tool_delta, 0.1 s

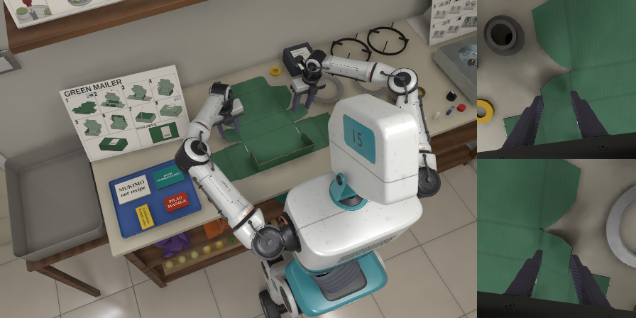R 230 1230 921, -9 100 -3, 92 9 37, 50. L -60 1230 802, 8 100 4, 92 -9 38, 51. Base. Camera 1280, -2 87 48, 100 2 0

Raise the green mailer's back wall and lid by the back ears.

R506512513516500500513 L505488513484500500516 B500500500
